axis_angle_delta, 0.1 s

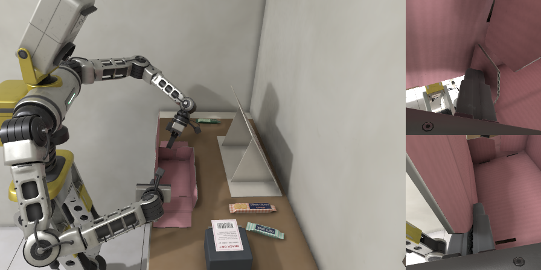R 380 -106 70, 0 94 -34, 100 -1 -4, 3. L 421 128 47, -42 -48 -77, -1 -85 53, 0. Base. Camera 432 -978 808, 10 85 -52, 99 -9 6

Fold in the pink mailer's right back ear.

right position: 0.0 0.0 -0.2; rotation: 0.27 -0.58 0.77 0.2; gripper: 0.0
left position: 0.4 -2.8 -0.3; rotation: 0.95 0.27 -0.15 10.1
base: 0.0 0.0 0.0
